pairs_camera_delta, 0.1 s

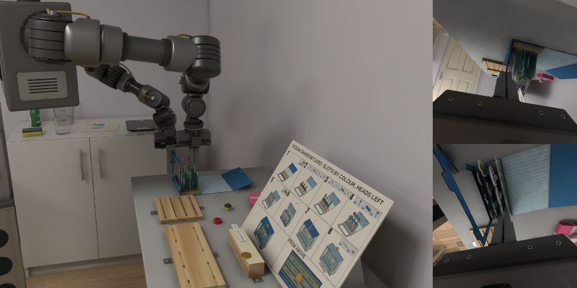R -79 71 1439, -1 95 30, 96 -7 26, 2. L -163 58 1536, 22 78 -58, 96 -7 26, 1. Base. Camera 602, 1 -95 -30

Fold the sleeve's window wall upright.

R: position x=+1 y=+0 z=+0 grip=+22 | L: position x=+0 y=+0 z=+0 rotation rx=+0.0 ry=+0.0 rz=+0.0 grip=-1 | base forward=+0 left=+0 turn_left=+0.0
